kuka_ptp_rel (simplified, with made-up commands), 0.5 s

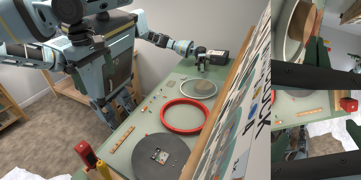R joints 7 125 35 116 -50 92 -140, 344 -335 416, 0 0 -100, 0 -100 0, 110. L joints 24 55 -15 79 139 -67 -8, 461 358 84, 36 -91 -20, 7 -19 98, 1. Torso joints 476. Base. Camera 722 -583 651, -56 60 -57, 80 58 -18

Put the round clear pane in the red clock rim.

R: PTP_REL {A1 0.06, A2 0.02, A3 0.03, A4 -0.06, A5 0.03, A6 0.05, A7 -0.02}
L: PTP_REL {A1 -0.75, A2 2.38, A3 -1.66, A4 10.15, A5 -0.06, A6 7.58, A7 4.87}
L: GRIP(0.0)
